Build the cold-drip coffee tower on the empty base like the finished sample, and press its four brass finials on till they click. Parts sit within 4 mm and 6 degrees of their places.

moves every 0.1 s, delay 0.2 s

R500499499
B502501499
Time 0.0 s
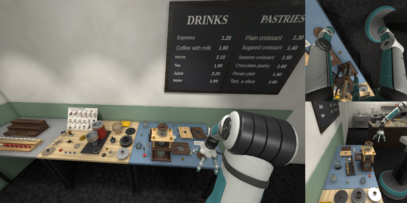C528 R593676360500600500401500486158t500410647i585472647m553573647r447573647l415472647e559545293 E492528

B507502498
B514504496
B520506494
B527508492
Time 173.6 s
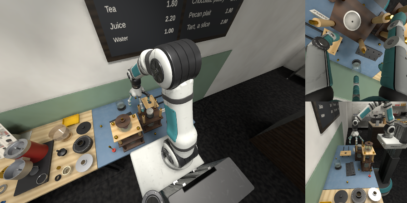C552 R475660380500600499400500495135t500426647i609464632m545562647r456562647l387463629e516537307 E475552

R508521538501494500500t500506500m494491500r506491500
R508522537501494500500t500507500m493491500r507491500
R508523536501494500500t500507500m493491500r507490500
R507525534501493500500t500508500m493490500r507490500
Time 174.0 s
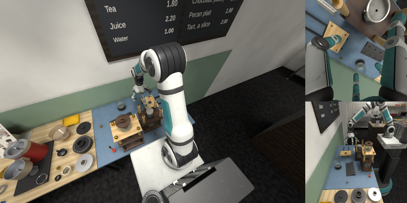C552 R478669396500600499401500487114t500432646i609464632m537552646r463551646l387463629e513544321 E475552

R506527532501493500500t500508500m493490500r507490500
R505529529501493500500t500508500m497496500r503496500
R505531525501493501500t500508500m497496500r503496500
R505534522501493501500t500509500m498497500
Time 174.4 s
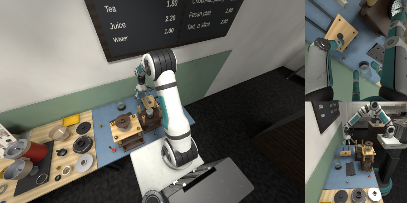C552 R480681411500600499403500477089t500442646i609464632m529541647r471540647l387463629e510554335 E475552

R505536520501494500500t500501500m499499500r501499500
R504539517501494500500t500506499i502499498m496494499r504494499l501501501
R502541513500494500500t500502500i504499497m499499500r501499500l500501500
R502542510500494500500t500505500l500500499
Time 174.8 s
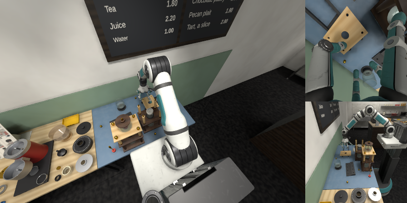C552 R482696421500600500406500467081t500449646i609464632m528538647r472538647l387463629e508567346 E475552

R502542507501495500500t500505500i503499497m498497500r502497500l500499500
R502539504501496501500t500512497i498501502m494491497r506491497l505501504
R501534502501496501500t500501500i501500499m501501500r499501500l499500500
R501525501t500497501l499500499
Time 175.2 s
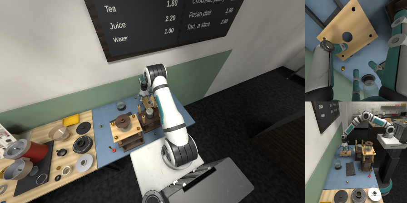C552 R482715425500600499409500459072t500455646i612464630m525535646r474535646l387463629e507581354 E475552

R501516499501499500500
R501507499
hold
hold
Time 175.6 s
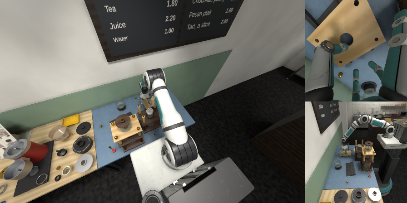C552 R482725426500600500410500456074t500454647i613464629m527536646r473536646l388464629e506589357 E475552

R501500500
R502506500
R502513499
R502517499
R502519499
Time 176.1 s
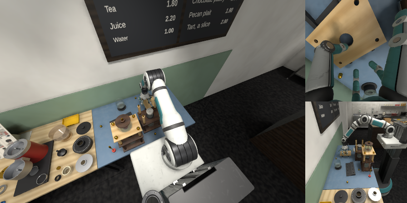C552 R482727426500600500410500456075t500454647i613464629m527537646r473537646l387463629e506591358 E475552

R501517500
R501514499500500499500
R501507499
hold
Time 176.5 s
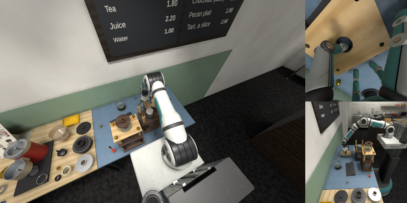C552 R483735426500600500410500456075t500454647i613464629m527537646r473537646l387463629e505597360 E475552

hold
Rt500502500m499499500r501499500
Rt500505500m497496500r503496500
Rt500509500m495493500r505493500
Rt500511500m494491500r506492500
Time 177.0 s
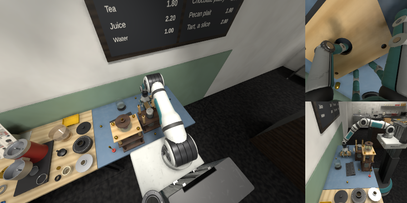C552 R483737426501600500410501456074t500455647i613464629m527537646r473537646l387463629e505599360 E475552

Rt500505500m497496500r503497500
Rt500509497i498500502m495494498r505494498l502501502
Rt500521489i494502505m489485492r511484492l505502505
Rt500533480m482475485r517475485l506502505
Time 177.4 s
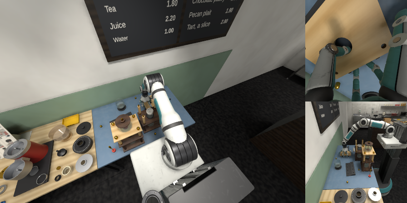C552 R483737426501600500410501456058t500464647i613464629m522530647r478531647l387463629e505599360 E475552

R500497500t500533480i494502505m483474485r517474485l506502505
R500490499500501501500t500534480i494502505m485473485r515473485l506502505
R500481499500503500500i494502505m488473486l506502505
R499467499500508500500i494502504m488473486r512473486l506502504
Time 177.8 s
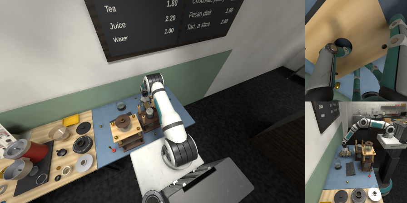C552 R483736426500600500410500456051t500467645i607466634m517529645r483529645l394466635e505599360 E475552

R497455499500512500500i494502504m489472486l506502504
R495448499500516500500i494502504r512472486l506502504
R493446498499519499500
R491445498499521499500
